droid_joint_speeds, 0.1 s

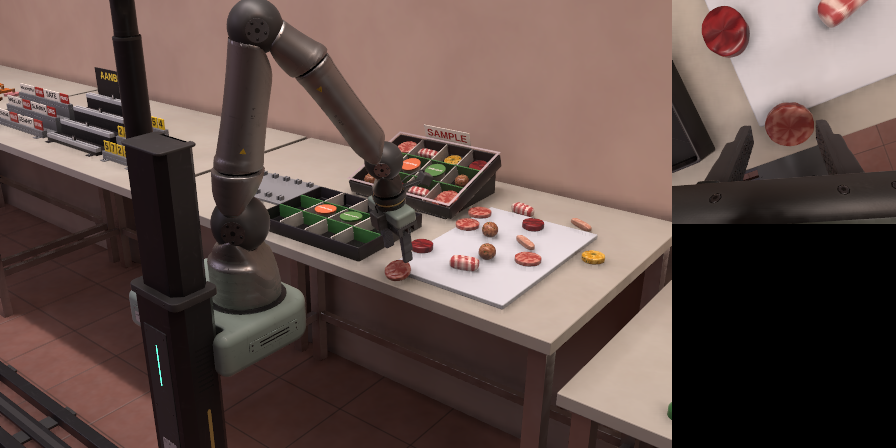R joints 55 3 20 143 23 26 -39, 332 -162 66, 26 4 -97, -27 -96 -11, 59. Torso joints 487. Base. Camera -831 -1109 762, 66 64 -39, 69 -72 -3

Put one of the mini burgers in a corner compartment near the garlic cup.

[0.03, 0.03, -0.02, 0.00, 0.01, -0.01, -0.06, 0.46, 0.000, 0.000, 0.000, 0.00]
